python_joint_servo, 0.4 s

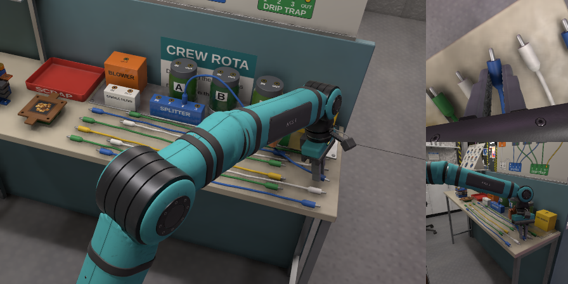R joints 15 23 82 -13 73 -95, 848 -263 27, -2 -22 -97, -99 11 0, 14. Camera -41 -331 860, 69 29 -67, 45 -89 7
arm.servo_j([0.264, 0.404, 1.430, -0.232, 1.274, -1.658])
arm.gripper.move(0.014)

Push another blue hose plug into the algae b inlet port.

arm.servo_j([0.261, 0.417, 1.285, 0.029, 1.435, -1.703])
arm.gripper.move(0.000)
